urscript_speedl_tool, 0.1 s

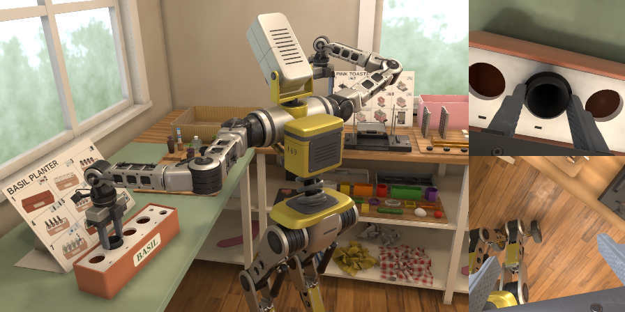R 343 466 1747, 0 100 0, 85 0 53, 110. L -385 662 1003, 0 100 0, 43 0 90, 47. Base. Camera 1583, -2 39 92, 100 6 0

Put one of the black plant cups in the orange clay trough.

speedl(in_tool([0.000, 0.000, 0.000, 0.00, 0.00, 0.00]), a=5) # right
rq_move(0) # right
speedl(in_tool([0.000, 0.000, 0.000, 0.00, 0.00, 0.00]), a=5) # left
rq_move(120) # left
set_base([0.000, 0.000, 0.00])
